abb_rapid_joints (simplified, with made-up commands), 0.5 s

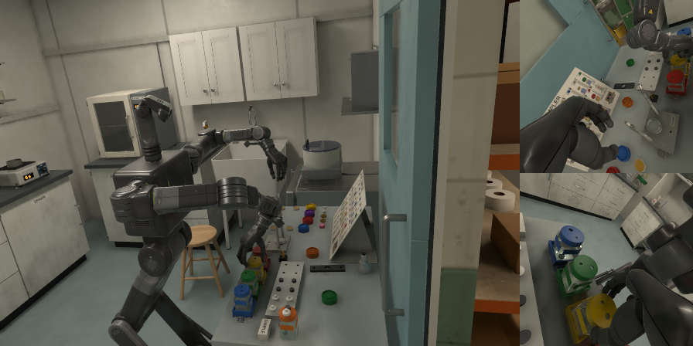R joints 92 -13 -125 73 -53 87 34, 314 40 94, 0 -1 -100, -77 -64 0, 56, tips 15 11 124, 23 83 126, 6 82 125, -10 40 66, -21 39 59. L joints 69 99 -63 113 112 -62 -28, 351 416 303, 0 0 -100, -77 64 0, 27, tips 15 -26 125, 24 -67 125, 6 -68 125, -10 -40 66, -21 -39 60. Torso joints 370. Base. Camera 704 -1139 867, -25 91 -32, 97 23 -10
T_ROB_R: MoveAbsJ [91.7,-12.7,-124.5,73.0,-53.2,87.1,34.3], v10, fine, tool0;
T_ROB_R: g_MoveTo 56.0;
T_ROB_R: Set_thumb [15.1,11.5,124.4];
T_ROB_R: Set_index [23.4,82.9,125.6];
T_ROB_R: Set_middle [6.3,82.1,125.3];
T_ROB_R: Set_ring [-9.6,40.0,65.8];
T_ROB_R: Set_little [-21.4,38.9,59.4];
T_ROB_L: MoveAbsJ [69.4,98.7,-62.8,112.7,112.2,-61.7,-28.4], v10, fine, tool0;
T_ROB_L: g_MoveTo 26.7;
T_ROB_L: Set_thumb [14.7,-25.9,124.8];
T_ROB_L: Set_index [24.0,-67.4,125.4];
T_ROB_L: Set_middle [6.2,-67.8,124.9];
T_ROB_L: Set_ring [-9.5,-39.9,65.8];
T_ROB_L: Set_little [-21.1,-39.3,59.7];
Set_torso [370.3];
Set_base [0.0,0.0,0.0];

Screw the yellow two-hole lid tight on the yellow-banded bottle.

T_ROB_R: MoveAbsJ [91.2,-12.3,-124.0,72.7,-53.3,87.4,35.0], v10, fine, tool0;
T_ROB_R: g_MoveTo 48.4;
T_ROB_R: Set_thumb [15.5,18.9,123.4];
T_ROB_R: Set_index [23.4,75.9,125.2];
T_ROB_R: Set_middle [6.3,75.5,124.4];
T_ROB_R: Set_ring [-9.7,40.8,65.1];
T_ROB_R: Set_little [-21.2,38.9,59.5];
T_ROB_L: g_MoveTo 27.0;
T_ROB_L: Set_thumb [14.8,-25.9,124.8];
T_ROB_L: Set_middle [6.2,-67.9,124.9];
T_ROB_L: Set_ring [-9.6,-39.8,65.7];
T_ROB_L: Set_little [-20.9,-39.4,59.8];
Set_base [0.0,-0.1,0.0];
